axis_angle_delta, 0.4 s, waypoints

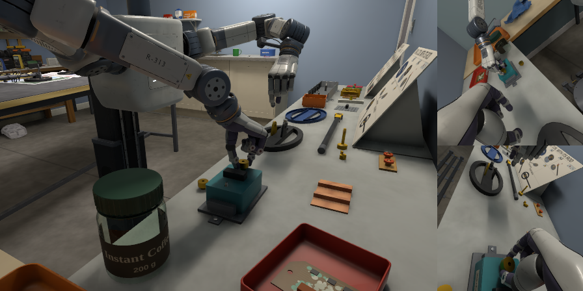R 471 -157 78, 0 0 -100, 47 88 0, 11, tips 15 29 124, 15 64 125, 6 44 63, -10 43 56, -22 42 51. L 459 118 173, 0 0 -100, 0 100 0, 21, tips 15 -22 124, 15 -72 125, 7 -43 74, -10 -41 66, -21 -39 60. Camera 708 -724 354, -44 82 -35, 88 47 -1

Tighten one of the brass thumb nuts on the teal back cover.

right position: -0.2 0.0 0.0; rotation: -0.01 0.02 -1.00 26.6; gripper: 0.0; thumb: 0.1 2.0 -0.7; index: 0.4 -2.1 -0.7; ring: 0.0 0.0 0.0; little: 0.0 0.0 0.0
left position: 0.0 -0.1 0.0; gripper: 2.1; thumb: 0.0 0.1 0.0; index: 0.0 0.0 0.0; middle: 0.0 -0.1 0.0; ring: 0.0 0.0 -0.1; little: 0.0 0.0 0.0
